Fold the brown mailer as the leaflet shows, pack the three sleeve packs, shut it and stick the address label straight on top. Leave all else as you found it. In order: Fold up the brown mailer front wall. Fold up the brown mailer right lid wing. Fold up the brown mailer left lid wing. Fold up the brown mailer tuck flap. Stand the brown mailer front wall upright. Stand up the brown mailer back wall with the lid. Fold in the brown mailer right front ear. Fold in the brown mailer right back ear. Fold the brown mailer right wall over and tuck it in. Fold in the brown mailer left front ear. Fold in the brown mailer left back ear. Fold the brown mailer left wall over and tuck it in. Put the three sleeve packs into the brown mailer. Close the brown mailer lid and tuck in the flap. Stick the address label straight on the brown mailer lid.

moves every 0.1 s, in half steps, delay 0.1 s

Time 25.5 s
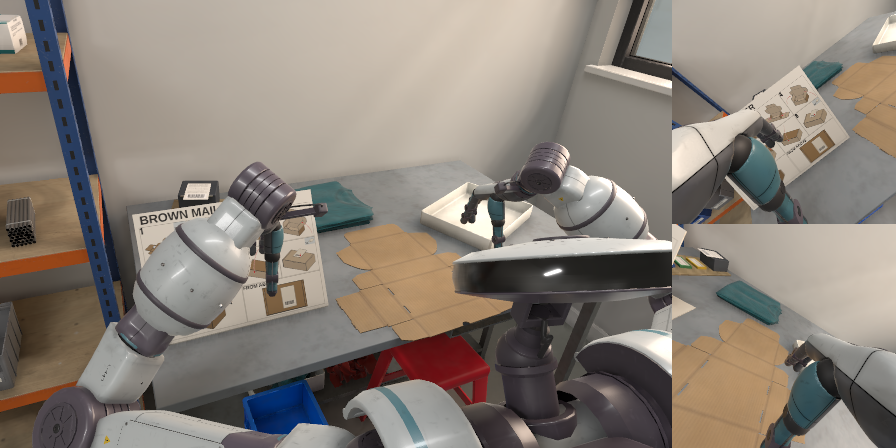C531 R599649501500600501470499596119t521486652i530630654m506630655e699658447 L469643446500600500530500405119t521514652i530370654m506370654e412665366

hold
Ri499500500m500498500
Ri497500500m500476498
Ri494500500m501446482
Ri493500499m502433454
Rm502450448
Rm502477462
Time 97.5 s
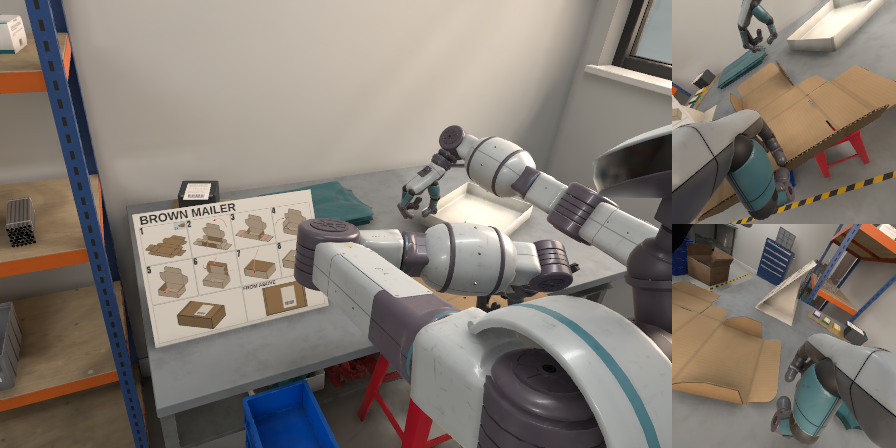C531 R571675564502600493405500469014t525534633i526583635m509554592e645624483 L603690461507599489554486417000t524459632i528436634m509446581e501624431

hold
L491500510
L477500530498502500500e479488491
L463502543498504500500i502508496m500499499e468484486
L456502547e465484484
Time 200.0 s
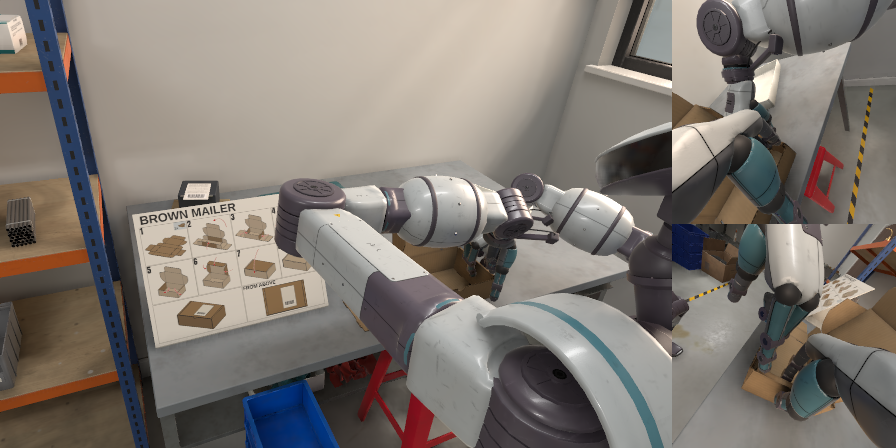C531 R607687515500600500405500469000t524548652i527574654m509556578e714649456 L607674486497599490472489405083t521514652i522375654m508446593e492604428

hold
Rt504521492
L500502502500496500500
L500504502500488500500
L501508502500482500500
L502512500e509502506
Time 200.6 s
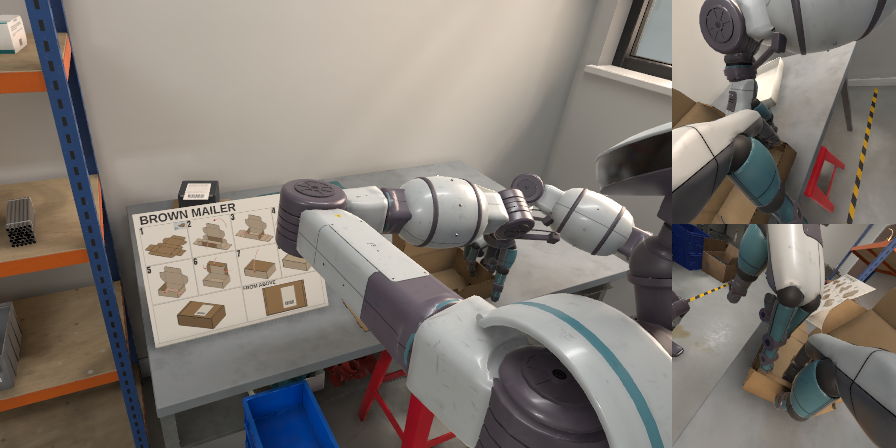C531 R607687515500600500405500468000t523548652i526574654m509556578e714649456 L607675487498599490477489403083t521514652i522375654m508446593e493604428

L502512500500494500500
Li500495498
Li500494498
Li500493498
Li500493497
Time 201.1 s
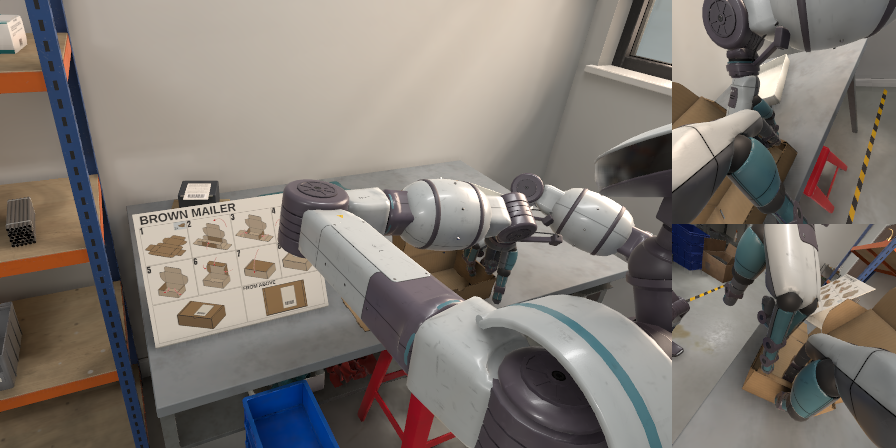C531 R607687515500600500405500468000t523548652i526573654m509556578e714650456 L607676487499600490482490402084t521514652i521373654m508446593e494604429

Li500494498
L500506502i500495498
L500506502i500496499
L498512500
L499518498i501496499
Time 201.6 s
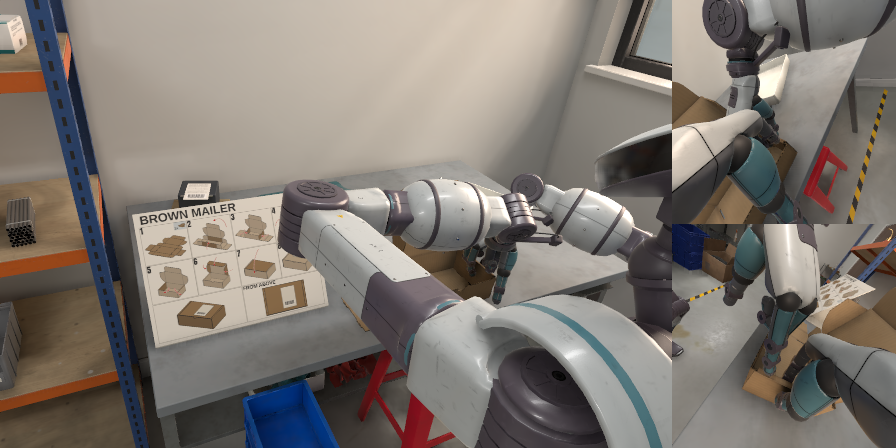C531 R607687515500600500405500468000t523548652i526573654m509556578e714650456 L607676487499600491482491402086t521513652i521370653m508446593e494604429

Rt506521492 L499524498i501497499
L499528498
L497532497i502500500
L496536499i502501501
Li502503502
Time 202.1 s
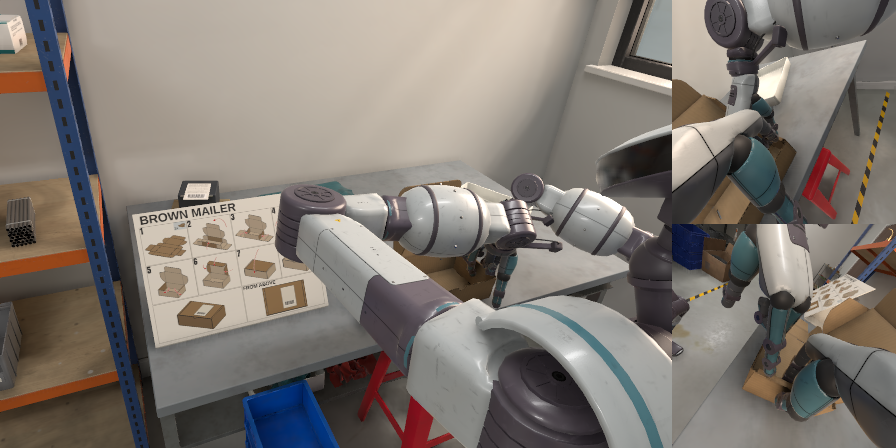C531 R607687515500600501405500468000t523547652i526573654m509556578e714650456 L607677486500600495481495402088t521513652i520365651m508446593e493606428

Li503505502
Li503507503
Li503507503
hold
Li504506503
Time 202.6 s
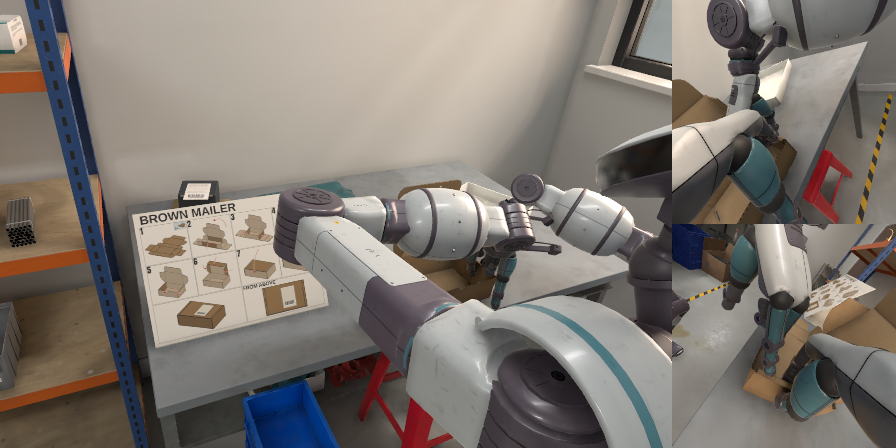C531 R607687515500600501405500468000t523547652i526573654m509556578e714650456 L607678486500600497482497402087t521513652i520368651m508446593e492607428

Rt506519493i503477489 L498530500i504507503
Rt506515495i502480491 L498534500
Rt505512496i501484493 L497540497i504509504
Ri501486494 L497544497i504511504
Ri502486495 L496544499i503513505
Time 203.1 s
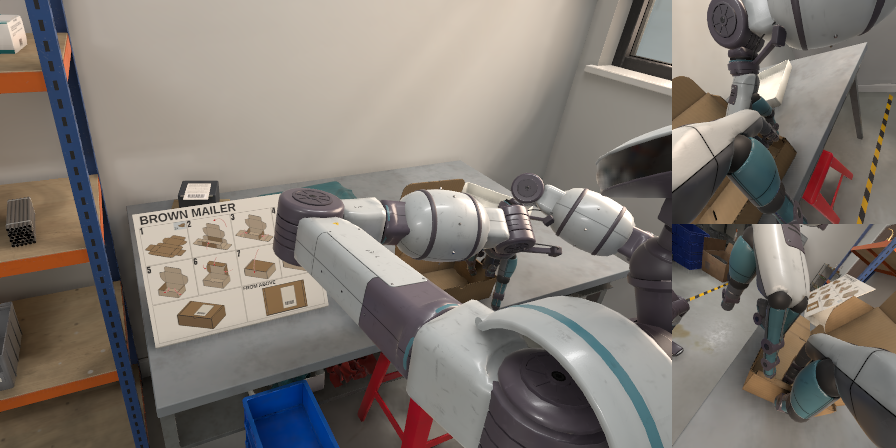C531 R607687515500600501405500468000t522545653i524572653m509556578e714650456 L607679486500600498481498402088t521513652i522364650m508446593e492608428

Rt505516495i502485494 L496542499i503514505
Rt506518495i503484494 Li503514505
Rt506518494 Li503516506
Li503519506
Rt505517495 Li503520507
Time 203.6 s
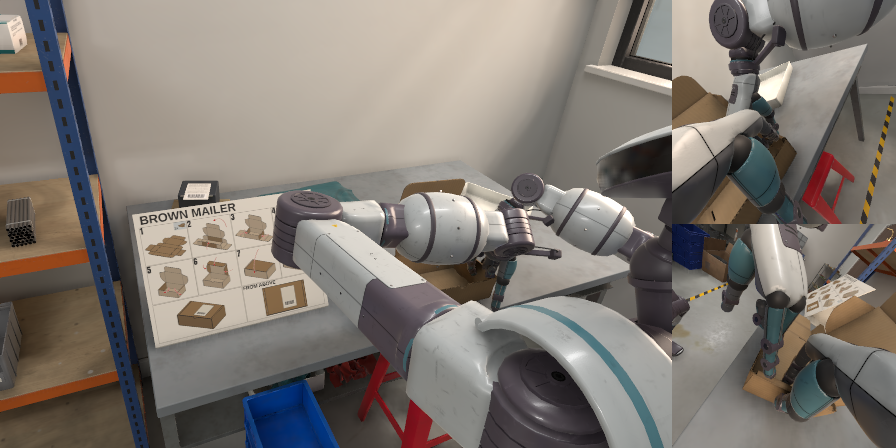C531 R607687515500600501405500468000t522545653i525572653m509556578e714650456 L607679486501600500481500402088t521513652i522365651m508446593e491609427

Rt505515495i502484494 Li503519506
Li503518506
Rt505514495i502485494 L499544498
Rt504510497i502490496 Li503520506
Rt501503499i500497499 L497546497i503521506
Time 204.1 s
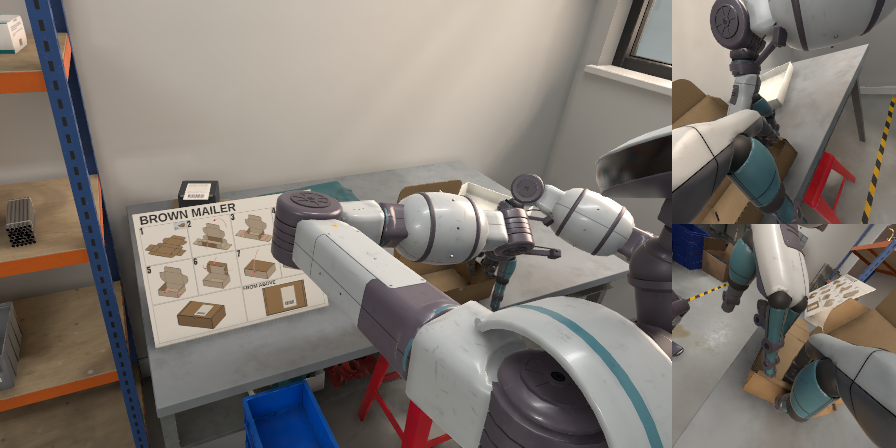C531 R607687515500600501405500468000t522545653i524572653m509556578e714650456 L607679486501600500482500402087t521513652i521367651m508446593e491609427

Rt501500500i501500500 L495550495i504522506e518502510
Rt501500500i500499500 L495554495e518504510
Rt500501500i500499500 L495556495i504523507e518508510
Li504525507e518512510
Rt501502500 Li505527507
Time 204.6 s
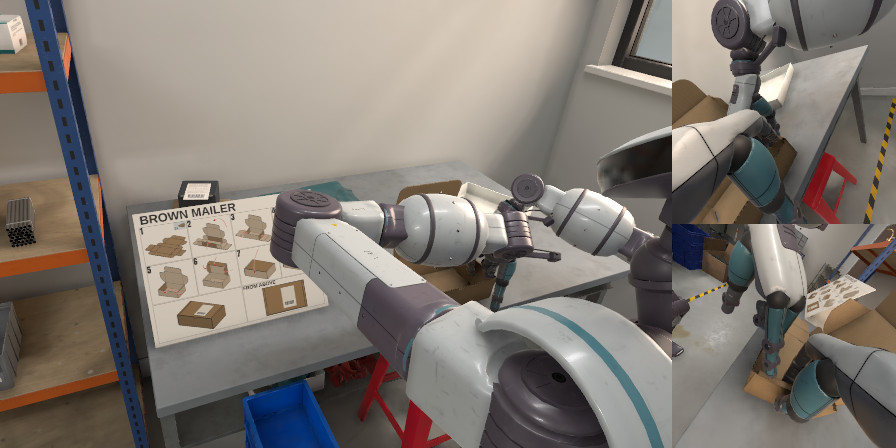C531 R607687514500600501405500468001t522543653i524573654m509556578e714650456 L607679485501600502482502402088t521513652i521365650m508446593e491608427

Ri500498499 Li505528508
Rt501503499 Li505529508
Li505530508
Rt501503499i501497499 Li505530507
hold
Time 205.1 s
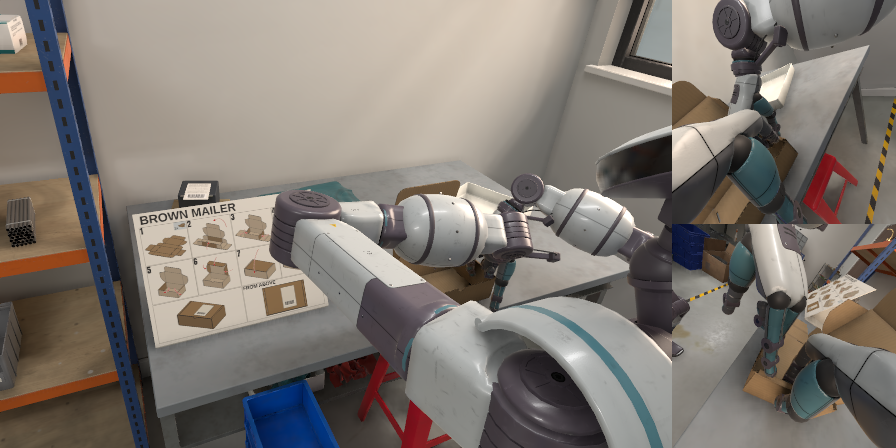C531 R607687514500600500405500468000t522544653i524574653m509556578e714650456 L606679486501600502482503402086t521513652i521368652m508446593e490608427

Li505530507
Rt500501500i499503501m500498515
Rt500504499i499500500m500498513 Li506532507
R500506508t500507498i500497499m500499507
R500508510t500508498i501495499m500500496 Li506533507
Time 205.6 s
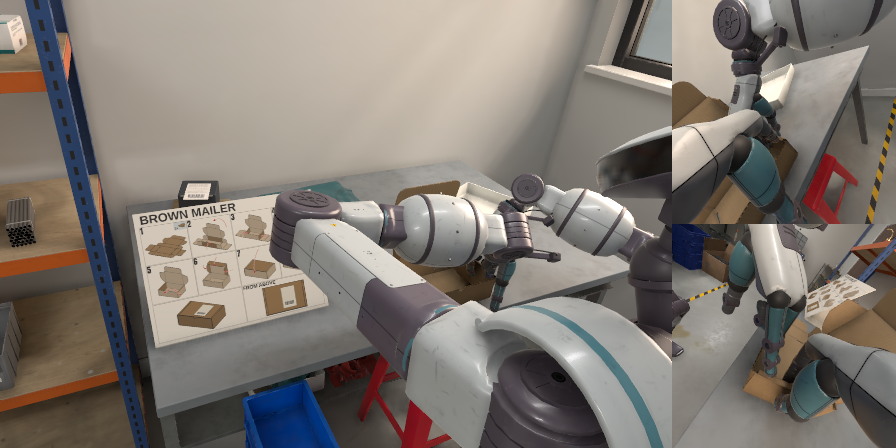C531 R607687514500600501405500468000t522544653i524575654m509554590e714650456 L607679486501600503482503402087t521513652i521367652m508446593e491608427

Rt500506498m500500496 Li506533507
Rm500500496 Li505534507
Rt499505499i500497499m500500496
Rt499503499i499499499 Li505535507
Rt499502500i499500500m500501497 L497548495
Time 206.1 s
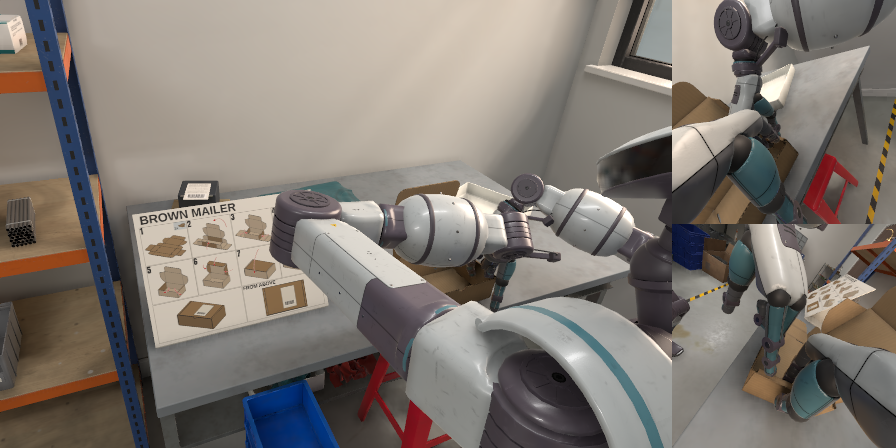C531 R607687515500600500405500468000t522545653i524574654m509554583e714650456 L607679486501600503482503402087t521513652i521368652m508446593e491608427

Rm500501499 L499538498i505536507
Rt499503499i500498500m500501500 L500528500i505537507
Rt500502499i500499500 L500520500472500508500
Rm500500502 L502514499
Rt500501500i500499500m500499503 L503508497
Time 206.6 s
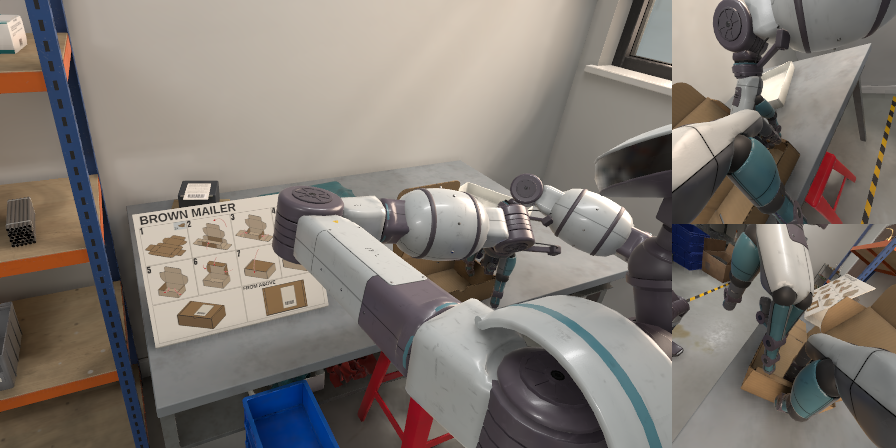C531 R607688515500600500405500468000t522546653i524576654m509555582e714650456 L607677487500600499483499402084t521513652i524374654m508446593e492607428

Rt499500500i500499500m500499504 L503502497481500504500i503528504
Ri500499500 L501498496i501522503
Ri500499500m500500503 L500498498i500513501
Rt500501500i500499500m500500503 Li498483498
Li497476496
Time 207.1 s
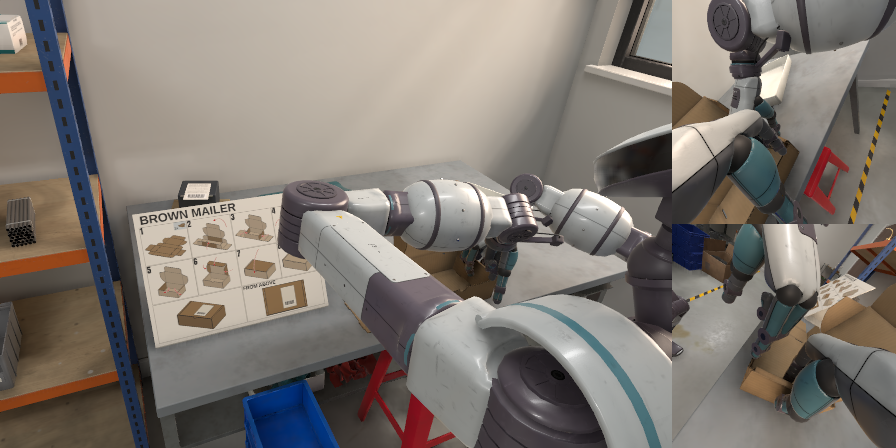C531 R607688516500600500405500468001t521544653i523577655m509554587e714650456 L607675487499600491483491402071t521514652i526400659m508446593e494605429

Rm499500502 Li496475495
Ri500499500m499500502 Li497486496
Li499493498
Rm500500502
Rt500501500
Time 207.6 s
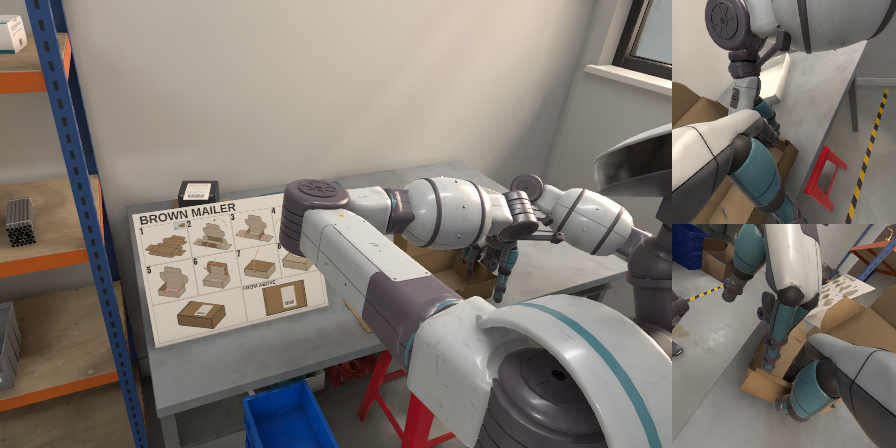C531 R607687516500600500405500468002t521544653i523578655m508554589e714650456 L607675487498599490483489402085t521514652i522372653m508446593e494604429

hold
Rm500501502
hold
L498502500
hold
Ri500499499
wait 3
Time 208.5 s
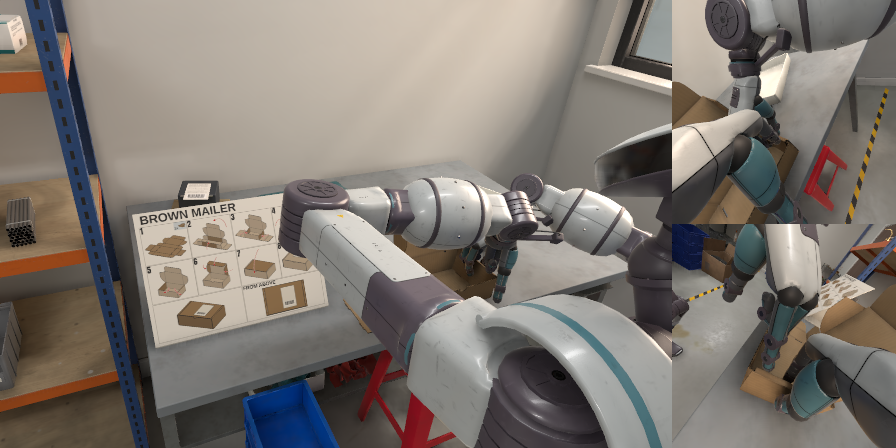C531 R607687516500600500405500468002t521544654i523578655m509554590e714650456 L607675486498599490483489402085t521514652i522372653m508446593e494604429

hold
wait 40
R498508500502498492500
R498512501504498484500
R495514503505500481500
R495516503505500479500
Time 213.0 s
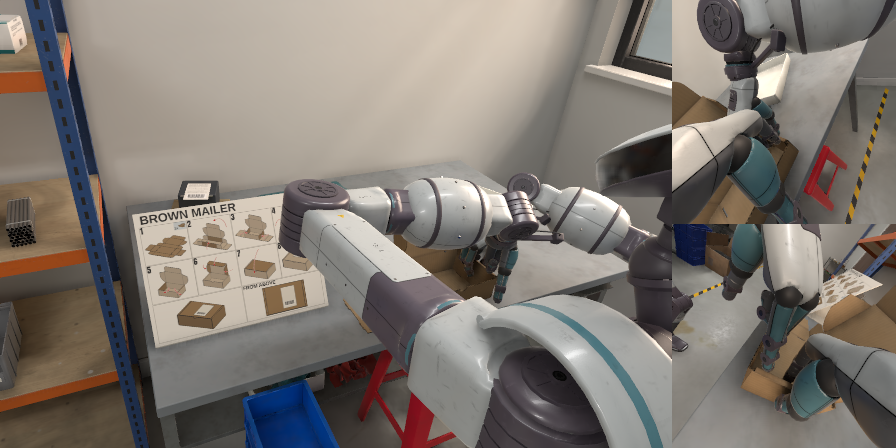C531 R607688516507600503406508468002t521544653i523578655m509554588e712649458 L607675486498599490483489402085t521514652i522372653m508446593e494604429

R497518503505500479500
R497520505505498481500
R499518504503500486500
hold
hold
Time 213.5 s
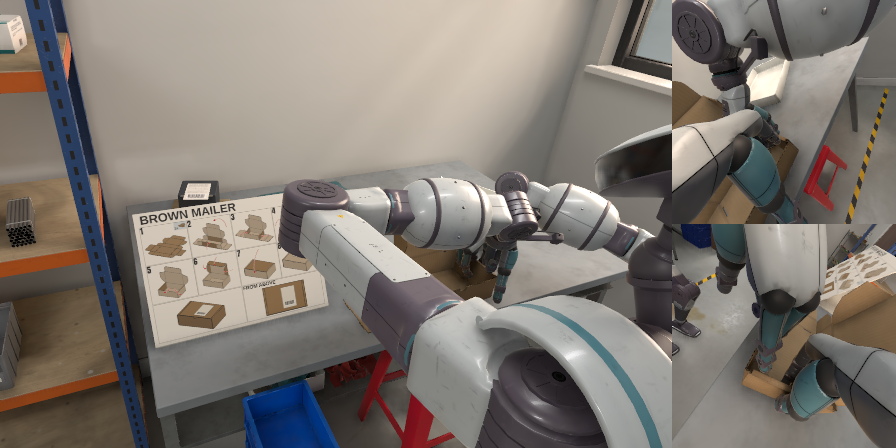C531 R606689516519598507407521469002t521543654i523578655m509554587e708648461 L607675486498599490483489402085t521514652i522372653m508446593e494604429

hold
Rt501505499i500498500
Rt502514496i502490498m500499500
Rt503524492i503480494m500499497
Rt504532487i505473489m500500496
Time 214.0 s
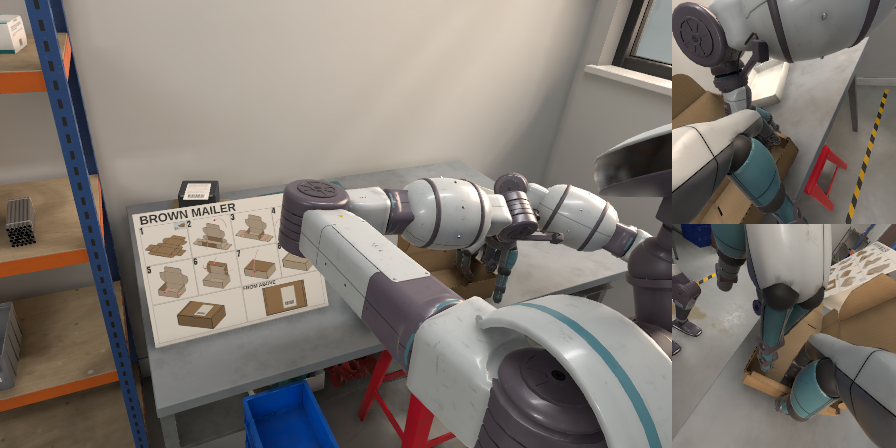C531 R607690517520598507407521469001t521543654i524575654m508555590e708648461 L607675486498599490483489402085t521514652i522372653m508446593e494604429

Rt504531487
Rt503530487m500500496
Rm500500496
Rt503529488
Rm500500496
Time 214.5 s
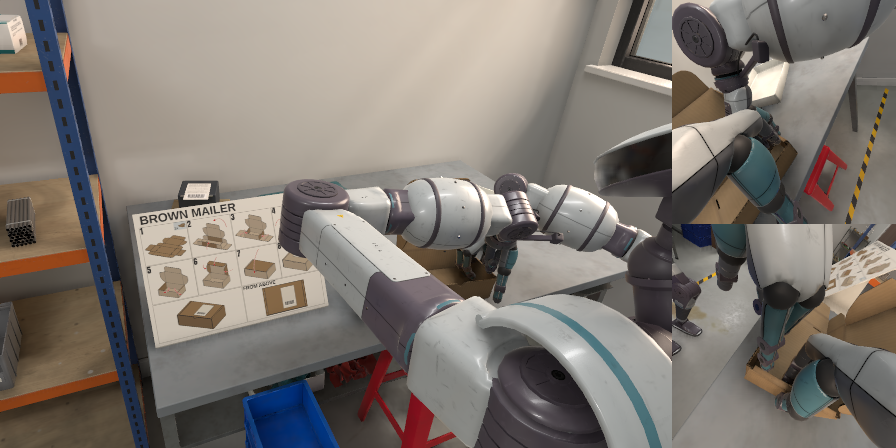C531 R607690517520598507407521469000t522546653i526571653m508557587e708648461 L607675487498599490483489402085t521514652i522372653m508446593e494604429

hold
hold
R500502500t503530487m500500497
hold
hold
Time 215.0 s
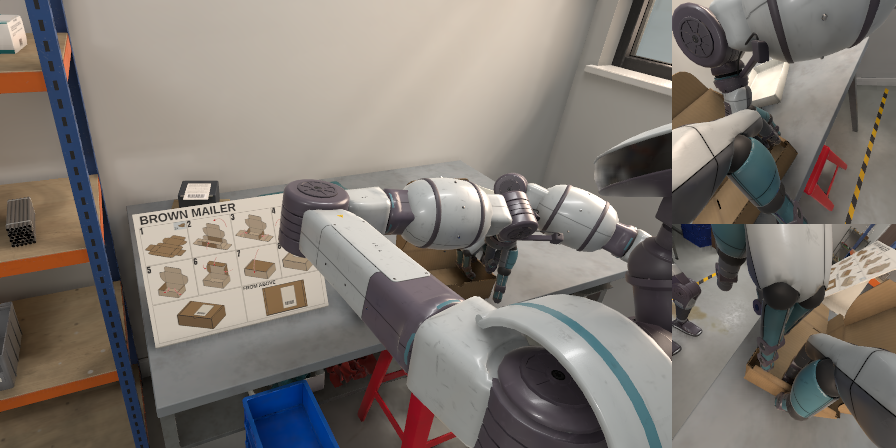C531 R607690517520598507407521469000t523547653i526571653m508559583e708648461 L607675486498599490483489402085t521514652i522372653m508446593e494604429

hold
hold
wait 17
L495500503500508500500
L490502506500516500500e484496490
L491506504500514500500e489494493
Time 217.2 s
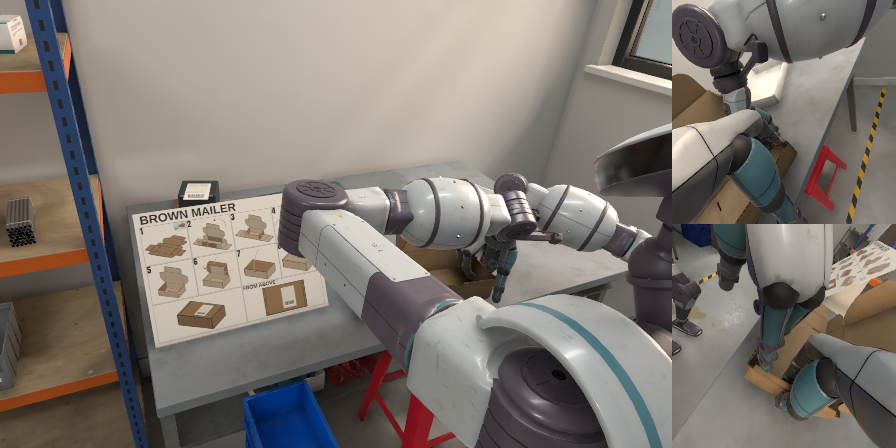C531 R607690517520598507407521469000t523547653i526571653m508559583e708648461 L606675487498599490479489403085t521514652i522372653m508446593e493604429

L496510501
Rt504529487i503479491m500498498 L500510500
L500508502498500500500i500498499
hold
Li500497499
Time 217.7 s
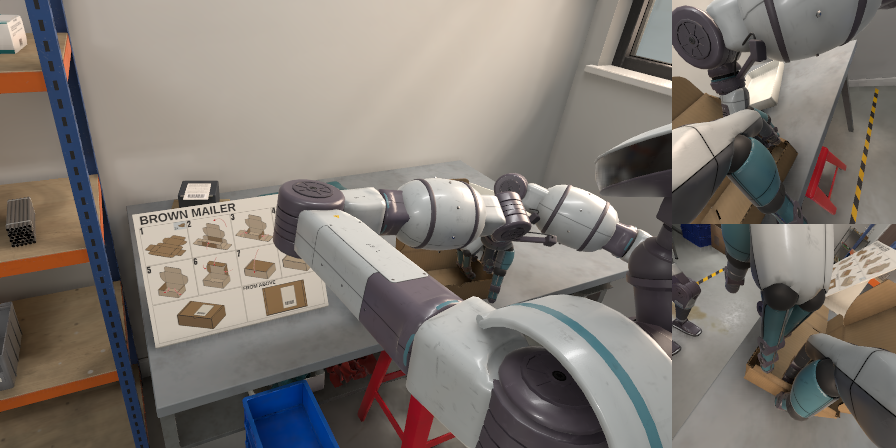C531 R607690517520598507407521469000t523547653i526571653m508558581e708648461 L606676487498600491475491404084t521514652i522373653m508446593e492604428

Rm501498498
Li500495498
hold
L500512500
L500516498
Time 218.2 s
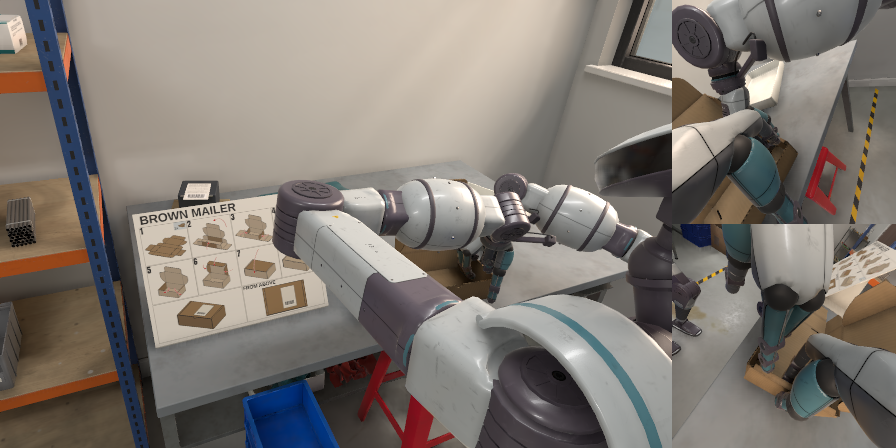C531 R607690517520598507407521469000t523547652i526571653m509557578e708648461 L606676487498600491475491404084t521513652i521372653m508446593e491604428

L499522498i501495498
L499526498
L499530498
L499534498i502496499
L498534500i503496499
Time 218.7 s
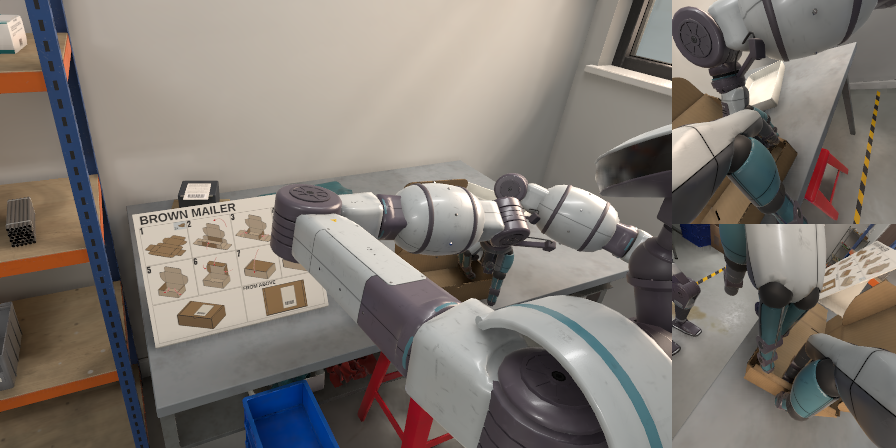C531 R607690517520598507407521469000t523547652i526572654m509556578e708648460 L606677486499600495474495403086t521513652i520370652m508446593e490606427

hold
Li504499500
Li504500500
Li504500500
Li504500500
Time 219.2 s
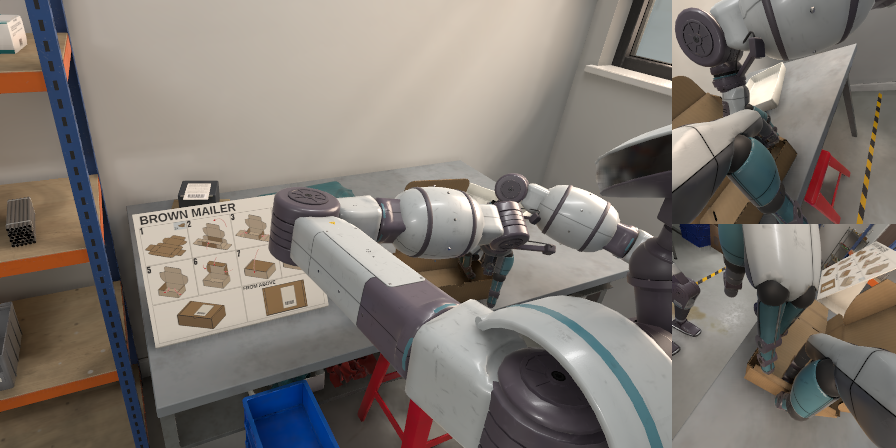C531 R607690517520598507407521469000t523547652i526572654m509556579e708648460 L606678486499600497474497403086t521513652i521369652m508446593e490607427

Rt504527489 Li504501500
Rt504521493i501485495 L498532500
Rt503516495i500490497 L498536500i504501500
Rt503513496i499494498 L500540500i504501500
Rt503509497i500496499 L500544498
Rt503507498i500499499 L499544498i504501500
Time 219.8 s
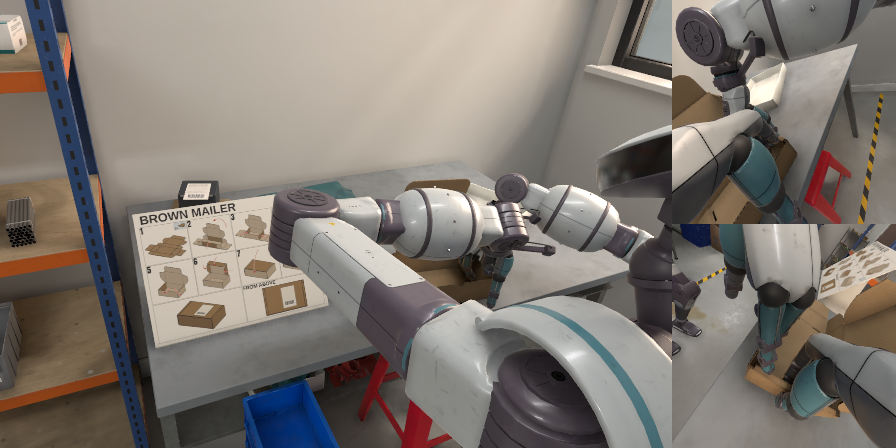C531 R607690516520598507407521469000t522547653i524573654m509556579e708648460 L606678487500600498475498403086t521513652i521369652m508446593e490608427

Rt502505499i500499500 Li504501500
Rt502504499i500501500m500499502 L496540501
Rt502506499i500499500m500499503
Li504503501
Rt500506498i500498499
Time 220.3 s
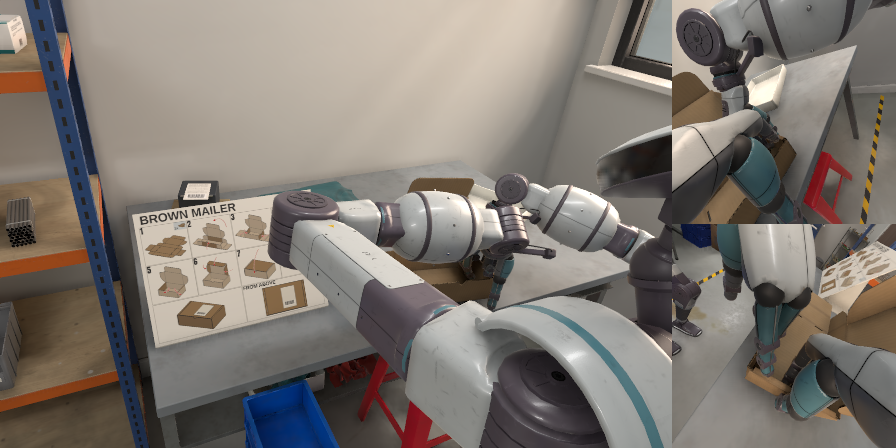C531 R607690516520598507407521469000t521544653i524574654m509555580e708648460 L606679486500600499474499403087t521513652i521367651m508446593e490609426

Rt500505498
Ri500499500m499500502 Li504504501
Rt501507498i500498500
Rt502512497i501494499 L496530501
Rt502515496i501491497m500500499 L494518501
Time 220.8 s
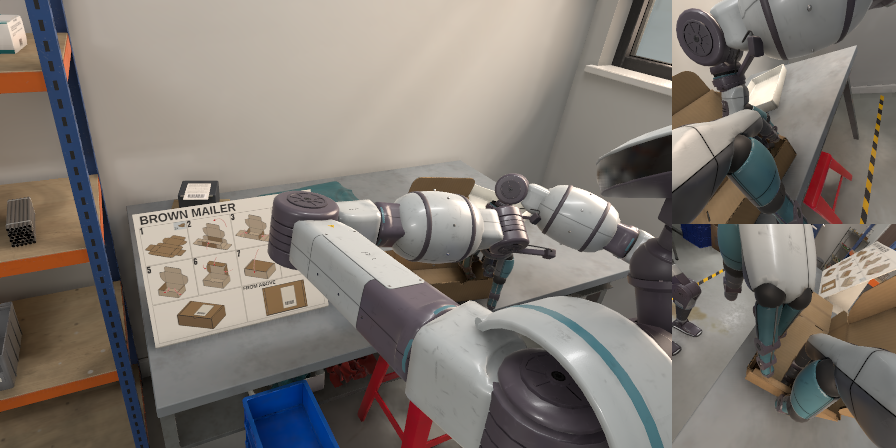C531 R607690516520598507407521469000t521544653i524573654m508555583e708648460 L606679486500600499474499403087t521513652i522367651m508446593e490608426

Rt502512497i501493498m500500497 L493508503e512482509
Rt502509498i501496499m500500497 L494498501i503504501e512476509
Rt501507498i500498499m500500497 L492486498
Rt500505499i500500499 L489474493i501502500
R515502508t500503499m500499501 L473464485491508502500i500498499
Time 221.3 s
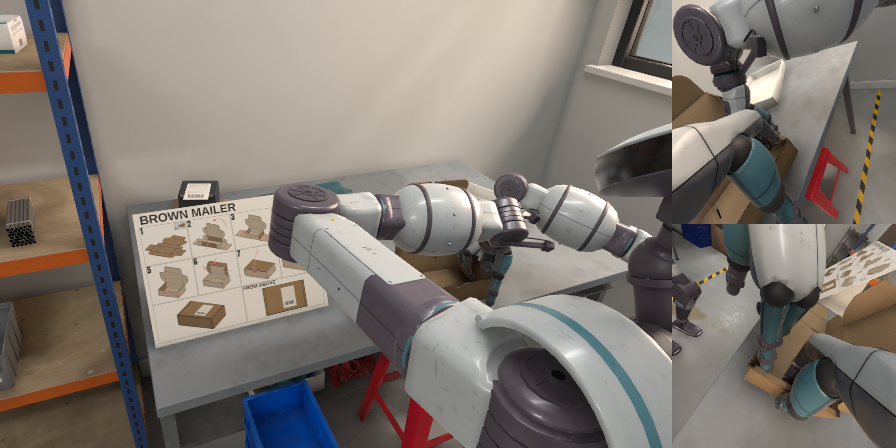C531 R607690516520598507407521469000t522546653i524572654m508556580e708648461 L605677486498600493475493403084t521513652i524372654m508446593e490605427

R534502514m500499504 L452460477495520503500i497495498
R549502520t500504499i500496500 L435470473495530503500e435470452
R551504520t501508497i501493498m500500502 L428482473496536501500e433476445
R551506520t501511496i502490497 L425490477496538501500
R549506520t501508498i501493498m500501499 L425492479496540501500
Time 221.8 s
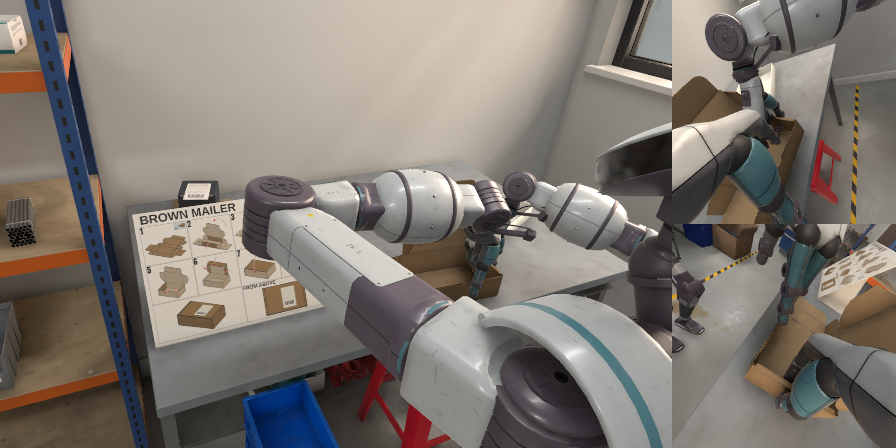C531 R616690520520598507407521469000t522547653i524573654m509555581e714646458 L590669480494599490455489412084t521514652i522373654m508446593e474598415

R536504512m500500499 L425492477496540501500
R519504506 L425492477496540501500e446492442
Rt501507498i500496499m500500499 L426492475496540501500e449492443
Rt501505498i500498499 L423492476496542501500
Rt501503499i500499500m500500501 L423492476495542503500
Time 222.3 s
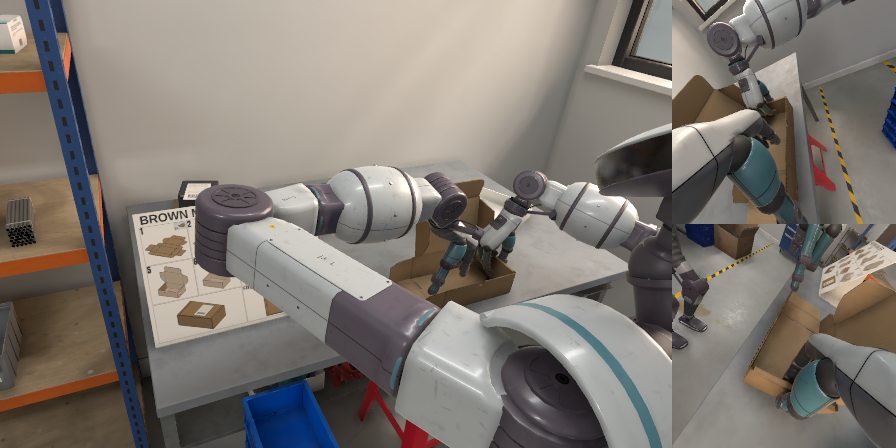C531 R622690522520598507407521469000t521546653i524573654m509556579e716645457 L573666474489599491429486431084t521514652i522373654m508446593e463597403

Rt501502500i499500500m500499503 L425492477495540503500
Rt501503500i500498500m500499504 L425492477495540503500e468504454
Rt501503499i500498499 L427494477496538501500e470504454
Rt501503499m500500504 L448494484498528501500
Ri500499500m500500504 L477500493
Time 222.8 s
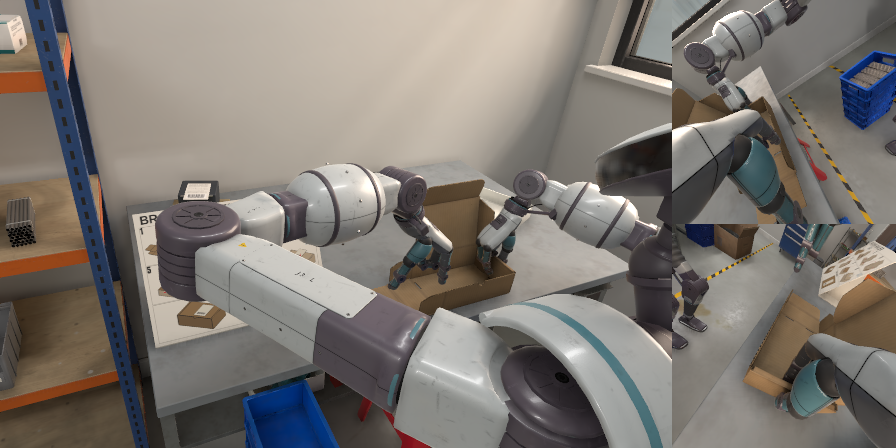C531 R622690522520598507407521469000t521546653i524574654m509555581e716645457 L552664468485599494409484463084t521514652i522373654m508446593e452598388

Rt501503499m500500505
Rt501504499i500498500
Rt501503500i500499500
R500502502500500500500
Rm500500504
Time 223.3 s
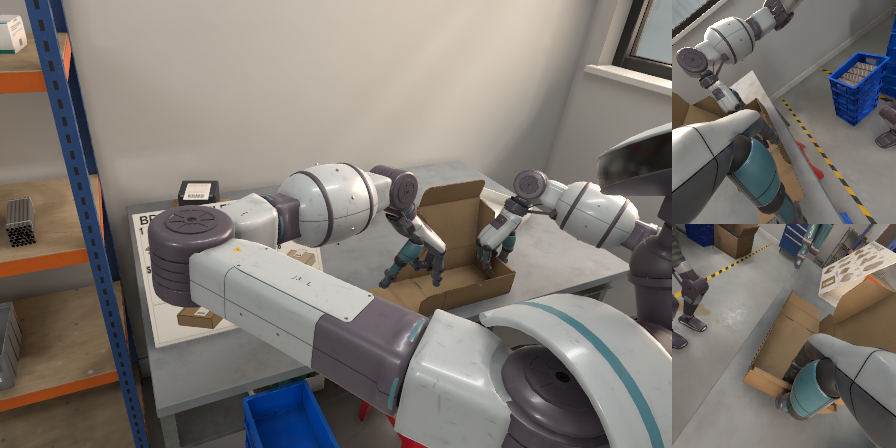C531 R622689522520598507407521469000t522546654i524574655m509555582e716644457 L551664467484599494408483466084t521514652i522373654m508446593e452598389

Rt500503499m500500504
R500504500
R500500500500500500500
hold
hold
Rt500502499
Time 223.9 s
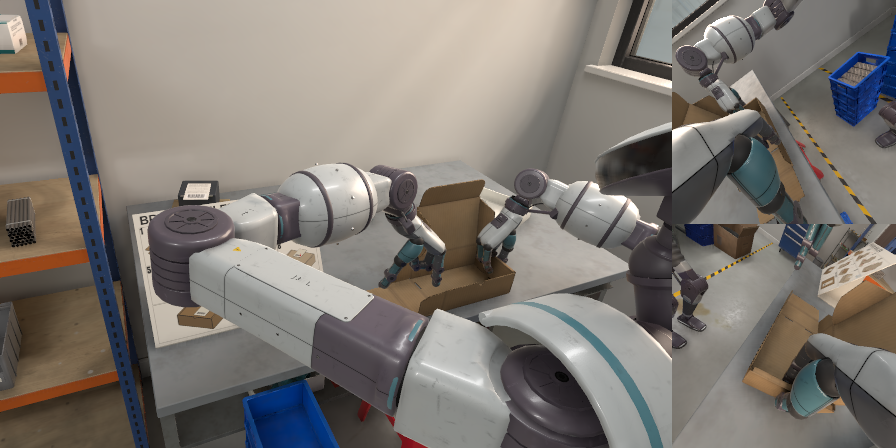C531 R622689522519598508407521469000t522546653i524574655m509554586e716644457 L551664467484598494408483466084t521514652i522373654m508446593e452598389

hold
R500500500
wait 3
Rm500500501 L513518487500494500500
Rt500501500i500499500m500500501 L522532474500488500500
Rt500499500i500501500m500501500 L519526478500490500500
Rm500500501
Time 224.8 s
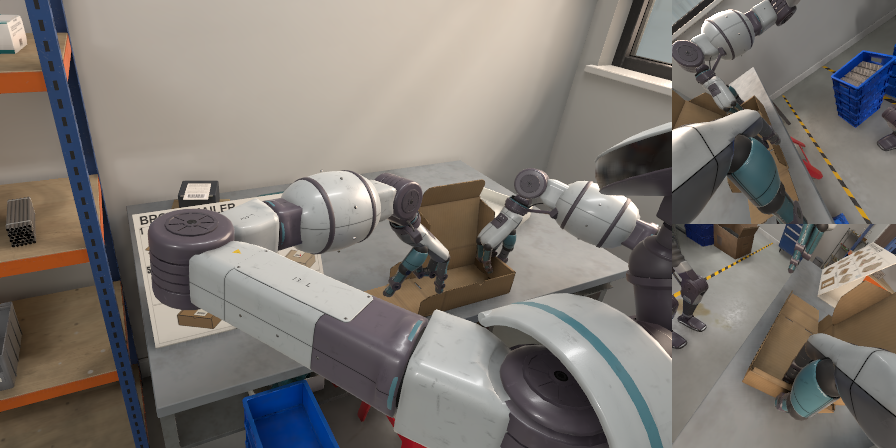C531 R622689522519598508407521469000t522545653i524575655m509554586e716644457 L554668464484598493410482460084t521514652i522373654m508446593e452600388

Rt500499500i500502500m499500500
Rt500498500m500499500 L500502500
Rt500496500i499504500
R500500500500500502500t500491500i499507500m500500503
R504496499493494511500t500491500i499506500m500500504
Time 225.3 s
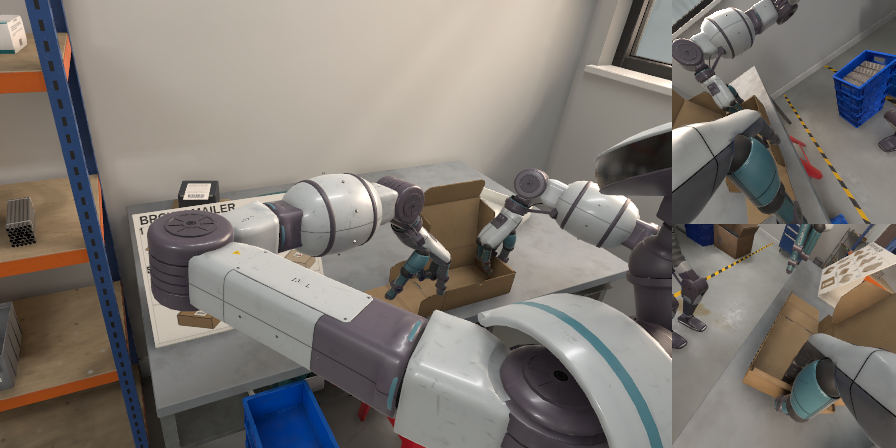C531 R622689522519598507407520469005t521541653i523579655m509554586e716644457 L554668464484598493410483460084t521514652i522373654m508446593e452600388

R509490498489488522500i500503500m500500504
R511476496488488526500m500500505
R509460496491490522500m500500504
R505442497493494515500
R495434495498496508500
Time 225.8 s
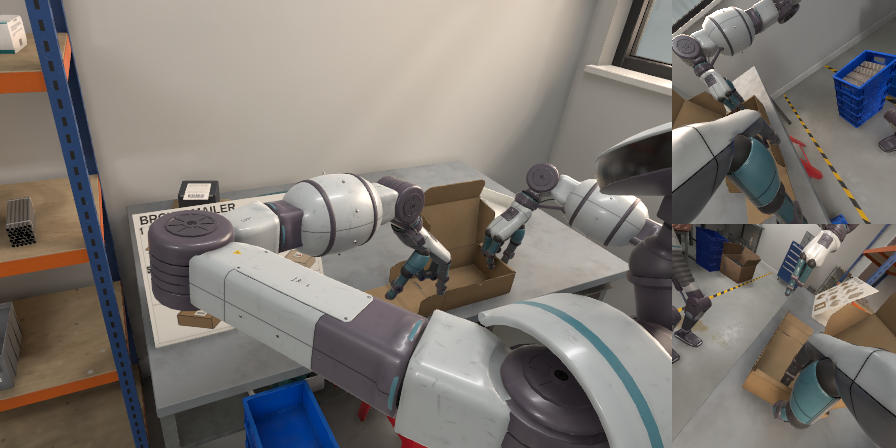C531 R623681521501600500408501460013t521534653i523582655m509554593e719644455 L554668464484598493410483460084t521514652i522373654m508446593e452600388

R467446472513498507500
R441470445524500510500e529496480
R436498438526500512500
R448516449522500511500
R467540472
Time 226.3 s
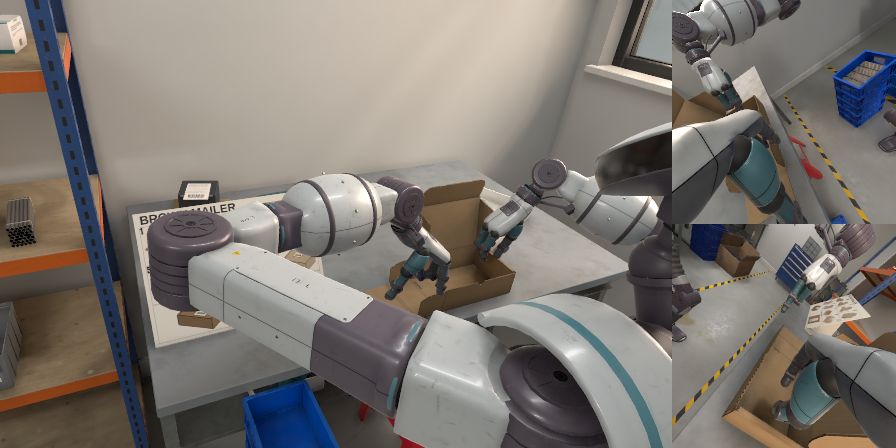C531 R612674512494599515409501459013t521534653i523582655m509554593e723643453 L554668463484598493410483460084t521514652i522373654m508446593e452600388

R481552492
R491558502500500502500
R494556501
R496554499
R496554499
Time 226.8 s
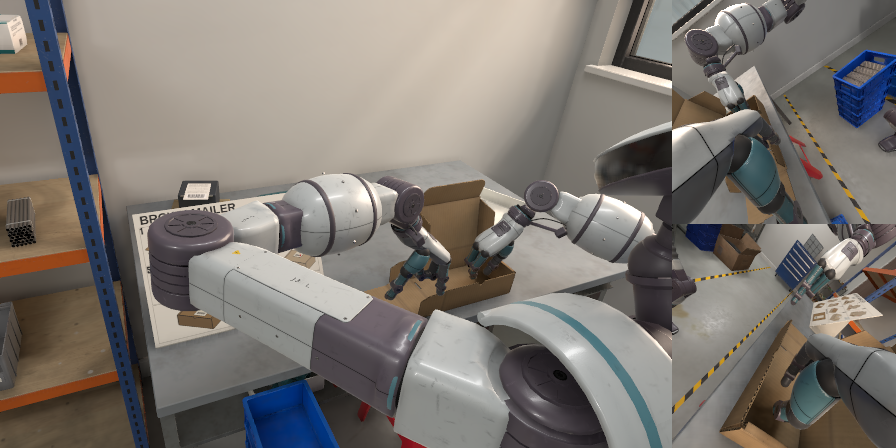C531 R608687510492598518409500459013t521534653i523582655m509554593e723649449 L554668464484598493410483460084t521514652i522373654m508446593e452600388

R496550501
R496542501
R498534500
R502536500
R501538502e501504496
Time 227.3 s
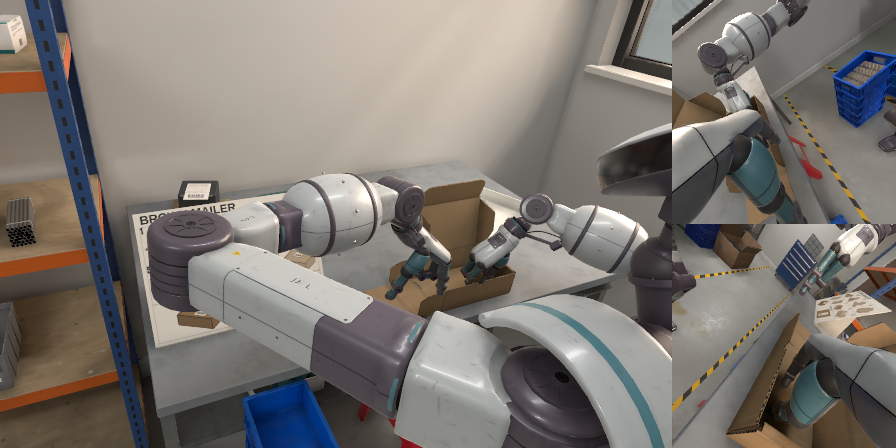C531 R607694510491598519409499459013t521534653i523581654m509554593e722653448 L554668463484599493410483460084t521514652i522373654m508446593e452600388

hold
R501538502
Rt501501500i499502501
hold
Ri500503501
Rt502501500 L500502508
Ri499504501 L499502512
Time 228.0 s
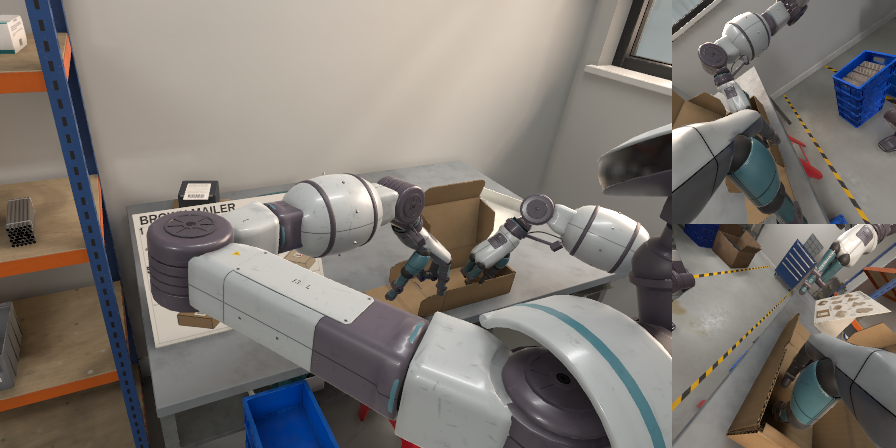C531 R607694510491598519409499460013t521534653i523580654m509554593e723652448 L554668463484599493410483460084t521514652i522373654m508446593e452600388

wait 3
Ri499504501
hold
Rt503502501i499505502
hold
hold
Rt503501500
